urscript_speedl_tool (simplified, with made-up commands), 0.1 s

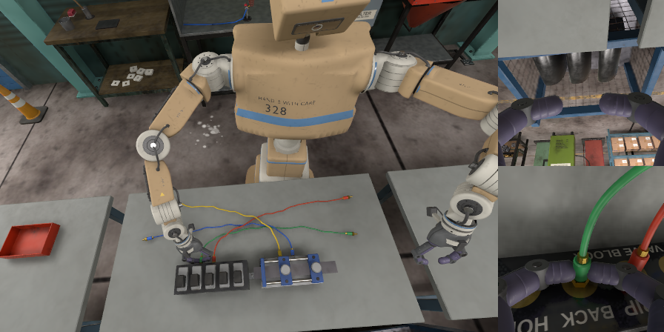R -239 933 120, 23 91 -35, 97 -21 10, 7, tips 0 -12 129, 0 12 129. L 466 706 83, 2 90 -44, 100 0 3, 29, tips 0 23 130, 0 -22 131. Base. Camera 963, -5 86 50, 100 6 0

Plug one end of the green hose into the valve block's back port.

right: speedl(in_tool([-0.003, 0.004, -0.001, 0.00, 0.00, 0.00]), a=5)
right: rq_move(255)
right: set_thumb([0.000, 0.000, 0.000])
right: set_index([0.000, -0.005, 0.011])
left: speedl(in_tool([0.004, 0.002, -0.004, 0.00, 0.00, 0.00]), a=5)
left: rq_move(197)
left: set_thumb([0.000, 0.000, 0.000])
left: set_index([0.000, 0.000, 0.000])
set_base([0.000, 0.000, 0.00])
